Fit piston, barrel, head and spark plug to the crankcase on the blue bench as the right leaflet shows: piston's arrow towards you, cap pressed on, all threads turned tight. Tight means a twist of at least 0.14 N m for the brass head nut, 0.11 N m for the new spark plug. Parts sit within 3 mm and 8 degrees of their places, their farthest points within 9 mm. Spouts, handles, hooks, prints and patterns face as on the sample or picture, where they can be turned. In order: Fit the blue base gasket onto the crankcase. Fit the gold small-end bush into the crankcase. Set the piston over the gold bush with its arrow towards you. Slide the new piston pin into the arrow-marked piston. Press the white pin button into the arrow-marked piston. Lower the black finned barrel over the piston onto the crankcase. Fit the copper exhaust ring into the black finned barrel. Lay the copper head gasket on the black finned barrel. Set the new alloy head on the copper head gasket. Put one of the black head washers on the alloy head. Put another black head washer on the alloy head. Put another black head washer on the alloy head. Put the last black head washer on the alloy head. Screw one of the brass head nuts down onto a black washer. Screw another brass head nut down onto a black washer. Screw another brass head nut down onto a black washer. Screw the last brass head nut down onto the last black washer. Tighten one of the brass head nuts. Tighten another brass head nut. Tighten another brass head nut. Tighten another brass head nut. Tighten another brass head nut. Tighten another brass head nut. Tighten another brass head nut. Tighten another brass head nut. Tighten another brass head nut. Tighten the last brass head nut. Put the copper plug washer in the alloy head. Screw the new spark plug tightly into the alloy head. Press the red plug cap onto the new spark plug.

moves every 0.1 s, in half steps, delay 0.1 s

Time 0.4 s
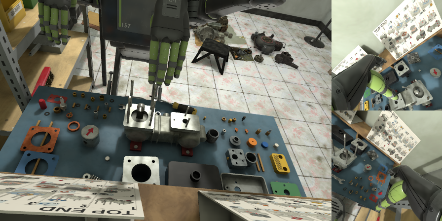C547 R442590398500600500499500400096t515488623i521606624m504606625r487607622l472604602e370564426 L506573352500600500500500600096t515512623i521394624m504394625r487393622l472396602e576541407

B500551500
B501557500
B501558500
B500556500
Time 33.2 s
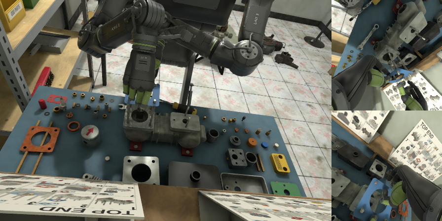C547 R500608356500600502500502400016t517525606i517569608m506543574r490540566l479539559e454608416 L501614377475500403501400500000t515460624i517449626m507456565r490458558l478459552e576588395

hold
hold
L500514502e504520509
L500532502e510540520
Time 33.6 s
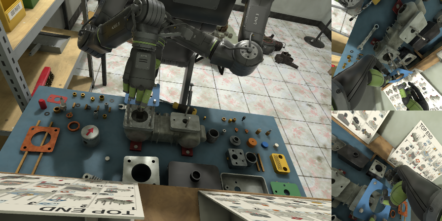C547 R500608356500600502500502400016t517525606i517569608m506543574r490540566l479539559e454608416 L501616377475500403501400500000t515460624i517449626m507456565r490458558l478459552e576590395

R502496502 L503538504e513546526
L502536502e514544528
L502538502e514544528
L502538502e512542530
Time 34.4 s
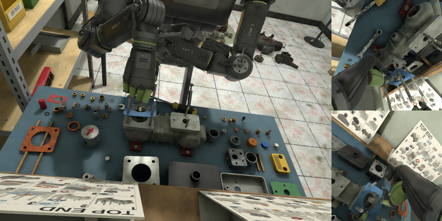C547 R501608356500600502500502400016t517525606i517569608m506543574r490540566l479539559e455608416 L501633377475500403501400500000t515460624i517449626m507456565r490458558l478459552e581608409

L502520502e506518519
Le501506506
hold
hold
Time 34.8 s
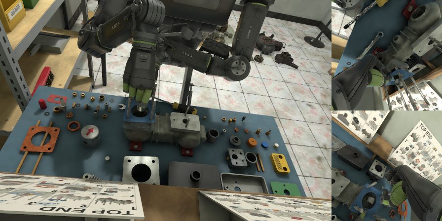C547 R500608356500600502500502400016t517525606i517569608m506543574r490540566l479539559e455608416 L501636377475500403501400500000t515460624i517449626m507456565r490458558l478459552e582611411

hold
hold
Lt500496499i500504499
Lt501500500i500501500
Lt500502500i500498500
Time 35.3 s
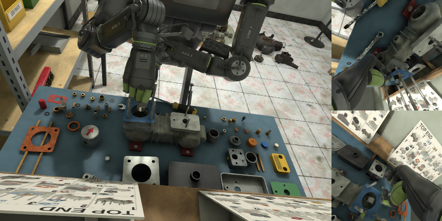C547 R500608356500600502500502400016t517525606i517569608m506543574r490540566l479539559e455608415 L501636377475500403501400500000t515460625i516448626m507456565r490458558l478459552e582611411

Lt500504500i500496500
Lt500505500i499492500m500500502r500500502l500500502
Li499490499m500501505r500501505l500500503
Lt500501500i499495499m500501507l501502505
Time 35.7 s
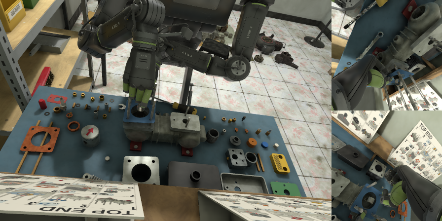C547 R500608356500600502500502400016t517525606i517569608m506543574r490540566l479539559e455608415 L501636377475500403501400500000t515465625i517447626m507456566r490458559l478459553e582611411

Lt500499500i499492501r500501505
L504502509i498492502r500501503l501501503e502508510
L505502526i498491502m500500502r500500502l500500502e503522526
L507500537i499493502r500500501l500500502e505530538
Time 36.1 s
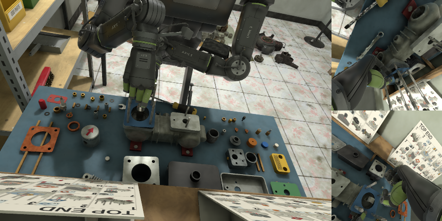C547 R500608356500600502500502400016t517525606i517569608m506543574r490540566l479539559e455608415 L501636379475500403501400500001t515465625i516443624m507457572r490460565l479461558e582613414

L508498541r500500501e504532542
L507496533i500501500m500500501e503524534
Li500503500
L503498504i500503500
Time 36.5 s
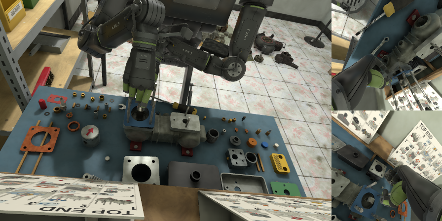C547 R500608356500600502500502400016t517525606i517569608m506543574r490540566l479539559e455608415 L502636386474500403501400500002t515465625i515439626m507457574r490460566l479461560e582618420

Li500502500
hold
L502488500e501502504
L503468493e500504508
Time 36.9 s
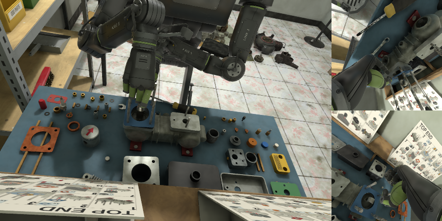C547 R500608356500600502500502400016t517525606i517569608m506543574r490540566l479539559e455608415 L502636386475500403501400500001t515465625i516441626m507457574r490460566l479461560e583618420

L504462481e501502504
L506472468e504496491
L506490468
L504504479
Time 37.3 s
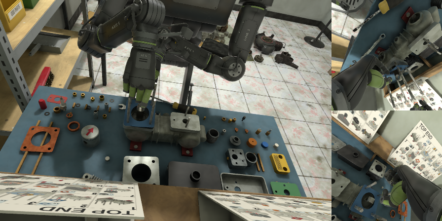C547 R500608356500600502500502400016t517525606i517569608m506543574r490540566l479539559e455608416 L503630382475500403501400500001t515465625i516441626m507457574r490460566l479461560e583618421

L502514491
L502516500
L500518502
L500518502
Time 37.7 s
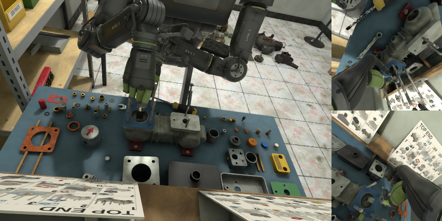C547 R500608356500600502500502400016t517525606i517569608m506543574r490540566l479539559e455608415 L503633379475500403501400500001t515465625i516441626m507457574r490460566l479461560e584618420

L502514502
hold
hold
hold
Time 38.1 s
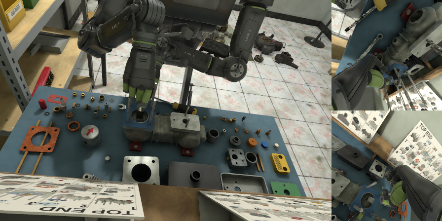C547 R500608356500600502500502400016t517525606i517569608m506543574r490540566l479539559e455608415 L503636379475500403501400500000t515465625i516443625m507457574r490460566l479461560e584618421

L503492518
L503488534i500498500
L502490540
L503494536
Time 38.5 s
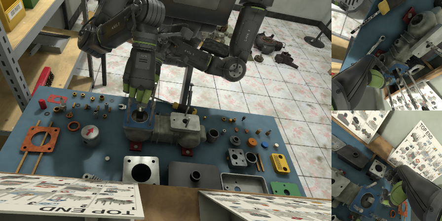C547 R500608356500600502500502400016t517525606i517569608m506543574r490540566l479539559e455608415 L503634383474500403501400500001t515465625i516442626m507457574r490460566l479461560e584619422

L502496522i500501500
Li500501500
hold
hold
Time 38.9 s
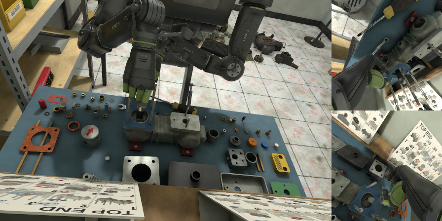C547 R500608356500600502500502400016t517525606i517569608m506543574r490540566l479539559e455608415 L503634387474500403501400500001t515465625i516442625m507457574r490460566l479461560e583620424

L502498502
Rt501498504i499504505
Rt501489514i498515515
Rt500475517i498528516
Rt500469511i500530508
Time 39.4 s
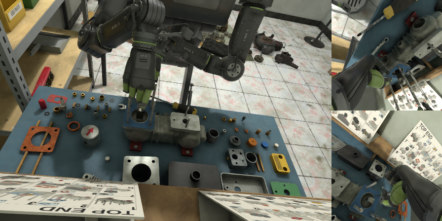C547 R500608356500600502500502400023t518521613i516575616m506543574r490540566l479539559e455608415 L503634387475500403501400500001t515465625i516442625m507457574r490460566l479461560e583620424

Rt499477503
Rt498488499
Rt498495499
hold
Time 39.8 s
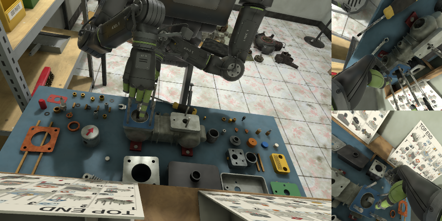C547 R500608356500600502500502400069t516490623i516605624m506543574r490540566l479539559e455608415 L503634387475500403501400500001t515465625i516442625m507457574r490460566l479461560e583620424

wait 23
R496472511498496500500t499514501i499491501 L508496500505494505500
R487442519498490500500t499517501i499488501e472466481 L518492500513484512500
R483420526500486500500t500514500i500489500e445436470 L527488501518476521500
R480410531500484500500t500512500i500494499e435418468 L532486498523470526500e504506507
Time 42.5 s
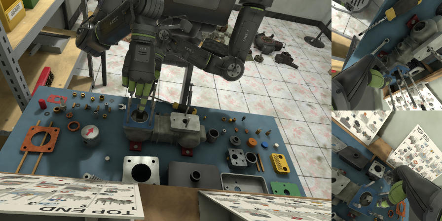C547 R498600358500600501505501400051t515503624i515593627m506543574r490540566l479539559e449601412 L506633386482505402508400494001t515465625i516442625m507457574r490460566l479461560e584621426

R476406533500484500500t500515500i500491499e433410472 L536484497528466529500e504500499
R474406536502482500500t500515500i500489500e434406485 L538482497530464529500e501504506
R468414543502482500500t500511500i500489500e427408504 L540482494530462529500
R460428555502482500500t500507500i500488500e416414531 L540484494529462531500
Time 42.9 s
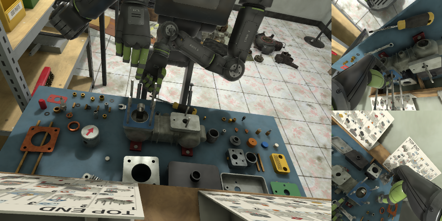C547 R493583364499600501516501401031t515517624i515583625m506543574r490540566l479539559e438586408 L513631386502521402529406480001t515465625i516442625m507457574r490460566l479461560e585621426

R448448567500480498500t500501500i500490500e409428565 L538482497529464531500e504506509
R441470575500480498500t500501500i500494500e414456590 L540482496528464529500e507498496
R440496577502482500500t501504499i501494499 L539482492528464529500
R443516572502482500500t502520495i503481495m500500498r500500498l500500498 L541484492528464529500
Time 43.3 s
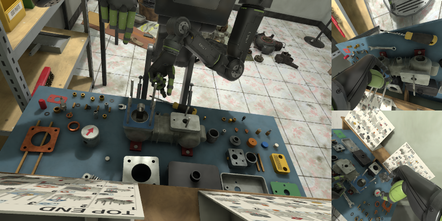C547 R480572380499600500532500405019t515523624i515570626m506543574r490540566l479539559e415570426 L523628385522547415559424473001t515465625i516442625m507457574r490460566l479461560e586623430

R457528549500484500500t500505499i500493499m499500500r500500499l501500500 L536488495525470522500
R471532528500486500500t499495501i498506501m500500501r500500501l500500501e466490598 L527488495518478517500e504500497
R476536515500488500500e485512570 L524490495515480515500e513494483
R480544510500488500500e505554548 L525490493518478517500e520490478
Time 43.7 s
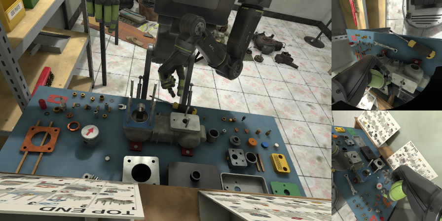C547 R471578389499600501543501410011t515528623i515565625m506543574r490540566l479539559e406570448 L530626384529565430576440476001t515465625i516442625m507457574r490460566l479461560e587624430

R479568508500486500500t500498501e525596542 L533488491523472522500e532488475
R482592510502484500500e537610554 L541484490526466528500e544486473
R485604517502484502500e544600567 L545484491528464529500e552486473
R491604524500484502500 L545484491530464529500e559484476
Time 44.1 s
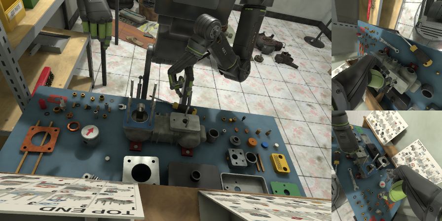C547 R466595391500600501553501415017t515524625i515569625m506544574r490540566l478539560e413591460 L538625383529581450590459486001t515465625i516442625m507457574r490460566l479461560e597621425

R498600533498484502500 L545484491531464531500e566482481
R503598534498484500500 L545486491531464531500e571480488
R500596529500484500500 L545486491530464529500e571482498
R492596522500484502500 L545486491528464527500e563486508
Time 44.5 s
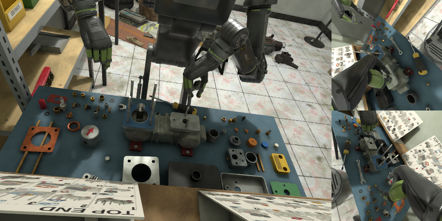C547 R465617397500600500562500422017t515524625i515569625m506544574r490540566l478539560e423603477 L547622382519595477598482506001t515465625i516442625m507457574r490460566l479461560e612617423

R489598516500484502500 L539490492525468526500e543496520
R489598514500482500500 L533492493523474522500
R489596514498482500500 L526494495515480515500
R491590514498486500500 L518496497510486510500
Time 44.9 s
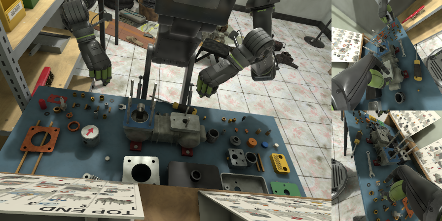C547 R462639400500600501572500431017t515524625i515569625m506544574r490540566l478539560e429605487 L554620381504600497596497527001t515465625i516442625m507457574r490460566l479461560e619617427

R494576511500490500500 L510496500
R497554507500494500500 L504498501
R500526502
hold
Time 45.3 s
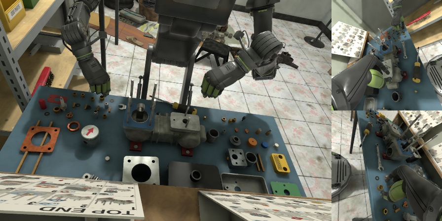C547 R461654401501600500576500435017t515524625i515569625m506544574r490540566l478539560e431607489 L556620381500600500595500531001t515465625i516442625m507457574r490460566l479461560e619617428

hold
hold
hold
R502508500
R502518500
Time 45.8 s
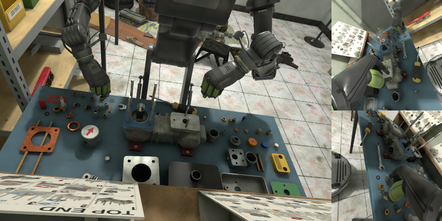C547 R461654401501600500576500435017t515524625i515569625m506544574r490540566l478539560e432607489 L556620381501600500595499531001t515465625i516442625m507457574r490460566l479461560e619617428

R502520500
R502516500
R500510500
hold
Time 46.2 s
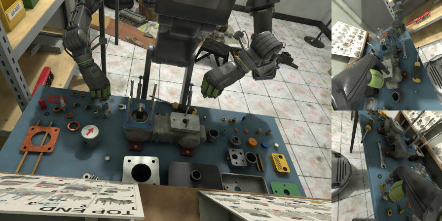C547 R461659401501600500576500435017t515524625i515569625m506544574r490540566l478539560e433608488 L556620381501600500595499531001t515465625i516442625m507457574r490460566l479461560e619617428

R502498502
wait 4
R502498502
hold
hold
Rt500507500i500496501
hold
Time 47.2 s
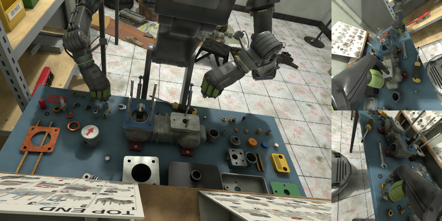C547 R461659401501600500576499435017t515525625i515569625m506544574r490540566l478539560e433608489 L556620381501600500595499531001t515465625i516442625m507457574r490460566l479461560e619617428

Rt500506500i500495500
Rt500505500i501493500
Rt500505500i501493500
Rt500501499i500497499
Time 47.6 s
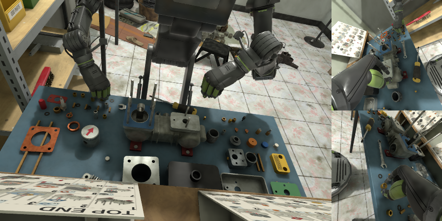C547 R461659401501600500576499435006t515532625i515563626m506543574r490540566l478539560e433608489 L556620381501600500595499531001t515465625i516442625m507457574r490460566l479461560e619617428

Rt501506498i501494498m500500499r500500499l501500499
Rt502511496i502490496m500500497r500500497l501500497
R500496502t502515496i502487496
R500488502m500500497r500500497l501500497
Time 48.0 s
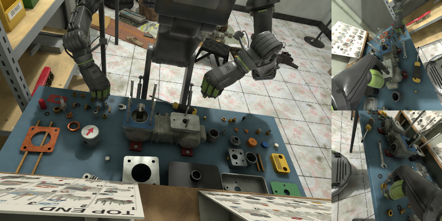C547 R461659401501600500576499435005t515533624i516561626m506544573r490540565l479539559e433608489 L556620381501600500595499531001t515465625i516442625m507457574r490460566l479461560e619617428

R502480502m500500497r500500497e500500502
R502472500t501513496m500500497r500500497l501500498
R502466500m500500497r500500497l500500498
R502476500
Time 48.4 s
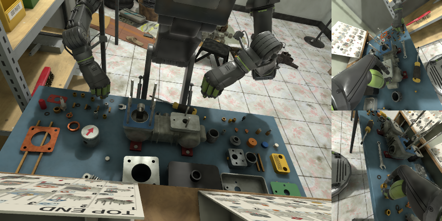C547 R461655401501600500576499435004t515534624i515562626m507544569r490540561l479539555e432608489 L556620381501600500595499531001t515465625i516442625m507457574r490460566l479461560e619617428

Rm500500497r500501497l500500498
hold
Rm500500497l500501498
hold
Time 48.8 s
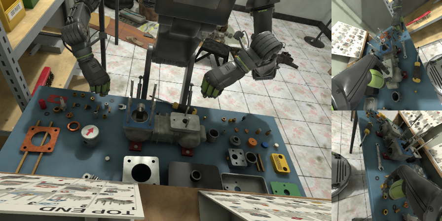C547 R461653401501600500576500435004t515534624i515562626m507544565r490541558l479540552e431607488 L556620381501600500595499531001t515465625i516442625m507457574r490460566l479461560e619617428

R504496501495496505500m500501498r499501499l500501499
R506494501490490510500
R511494502485484515500
R513494502480478520500m500500499r500501499l500501499
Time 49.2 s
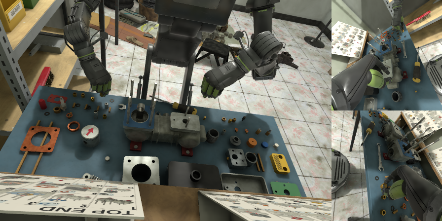C547 R462652401496600495579500439005t515534624i515562626m507545563r490541557l478541552e431607489 L556620381501600500595499531001t515465625i516442625m507457574r490460566l479461560e619617428

R516494501475474527500
R518492500471470530500
R518492498471470530500
R518492500471468530500
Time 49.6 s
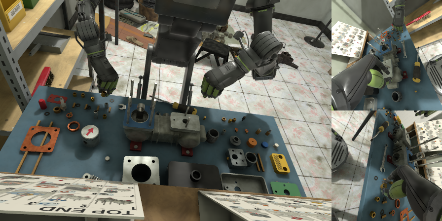C547 R464651400479594473590507456005t515534624i515562626m507545562r490542556l478542551e431605492 L556620381501600500595499531001t515465625i516442625m507457574r490460566l479461560e619617428

R518492500469468531500e507494523
R516494501469468531500e509494525
R516494499469470531500
R516494499469470531500
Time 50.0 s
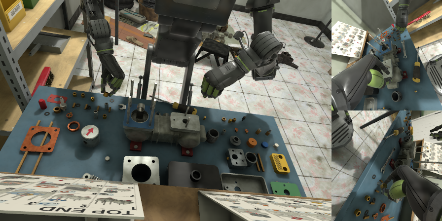C547 R467649399469578446595520475005t515534624i515562626m507545562r490542556l478542551e432603497 L556620381501600500595499531001t515465625i516442625m507457574r490460566l479461560e619617428

R520492498471468530500
R522490496471468530500
R527486491469468531500
R533484490469468531500
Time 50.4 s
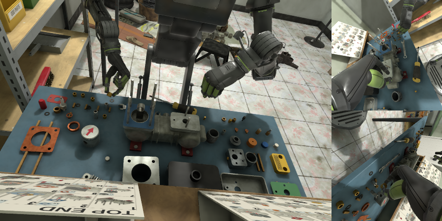C547 R471647397469555423592538490005t515534624i515562626m507545562r490542556l478542551e432601501 L556620381501600500595499531001t515465625i516442625m507457574r490460566l479461560e619617428

R540478486471470530500
R549472480471470530500
R556466475469468531500
R562462472469468531500e518530476
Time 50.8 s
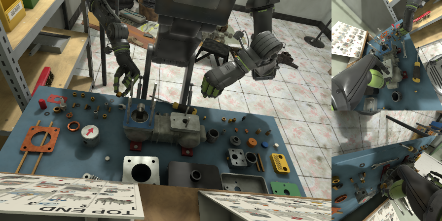C547 R483639392481526405580560501005t515534624i515562626m507545562r490542556l478542551e435604499 L556620381501600500595499531001t515465625i516442625m507457574r490460566l479461560e619617428

R565460469473472528500e522536467
R567460466476474525500
R555466459482480520500
R539474450488486513500
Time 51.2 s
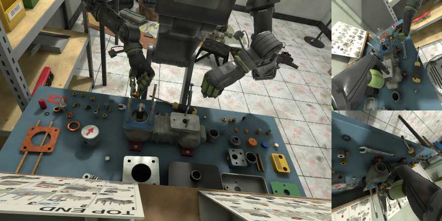C547 R496631385496507400568573502005t515534624i515562626m507545562r490542556l478542551e438611493 L556620381501600500595499531001t515465625i516442625m507457574r490460566l479461560e619617428

R520486445
R504496450498498500500
R500498471
hold
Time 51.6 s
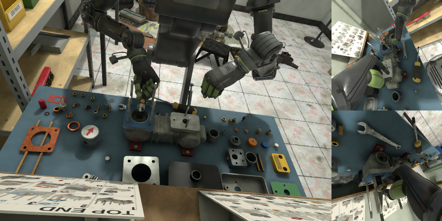C547 R500629374500502400565576501005t515534624i515562626m507545562r490542556l478542551e439616479 L556620381501600500595499531001t515465625i516442625m507457574r490460566l479461560e619617428

hold
hold
hold
hold
R498498498
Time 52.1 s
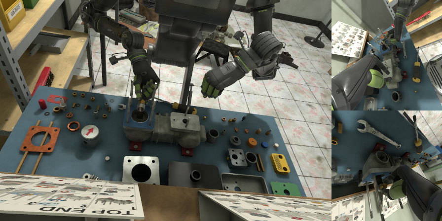C547 R500629374500503400565576502005t515534624i515562626m507545562r490542556l478542551e439617478 L556620381501600500595499531001t515465625i516442625m507457574r490460566l479461560e619617428

R498498498502498502500
R500498498
R502498500500500500500
hold
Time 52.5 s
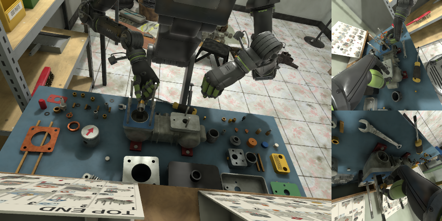C547 R500629373501504400565576503005t515534624i515562626m507545562r490542556l478542551e438616477 L556620381501600500595499531001t515465625i516442625m507457574r490460566l479461560e619617428

R500498502
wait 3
R500496502
hold
hold
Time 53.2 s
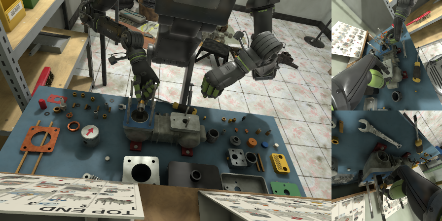C547 R500628373500503400565576503005t515534624i515562626m507545562r490542556l478542551e438616477 L556620381501600500595499531001t515465625i516442625m507457574r490460566l479461560e619617428

hold
R502500500
hold
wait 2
R501498496
